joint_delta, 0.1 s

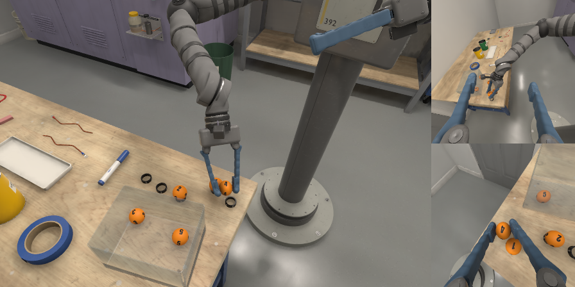R joints 74 36 -93 95 -127 47 4, 628 -46 861, 41 48 -77, 76 -65 0, 31. L joints 65 43 -37 137 -124 86 -26, 429 23 1199, 37 -78 -51, -92 -23 -33, 124. Camera 953 166 1425, -56 -42 -72, -61 79 1

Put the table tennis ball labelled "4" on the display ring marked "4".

R478475499481470490522495
